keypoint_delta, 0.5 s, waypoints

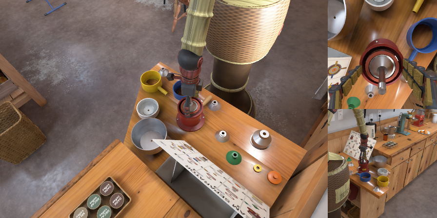R 30 792 536, 0 100 0, 29 0 96, 101. Base. Camera 921, -9 83 55, 99 11 0

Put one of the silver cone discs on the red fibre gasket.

R512406508509498540491500454 B500500500
